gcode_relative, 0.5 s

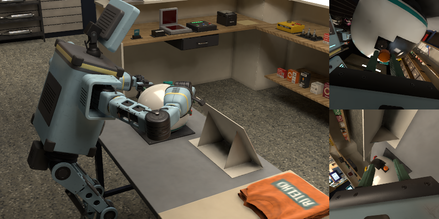R 490 -267 305, 51 47 -72, -56 -45 -70, 50. L 536 288 169, -4 -100 -1, 98 -4 -18, 30. Base. Camera -471 -1832 1139, 42 80 -42, 89 -46 0

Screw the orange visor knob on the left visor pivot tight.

T1 G91 G1 X22.8 Y-27.5 Z33.9 A-33.2 B-6.9 C22.4 S50.2
T2 G91 G1 X0.0 Y-1.3 Z0.0 A-0.1 B0.3 C0.1 S17.1
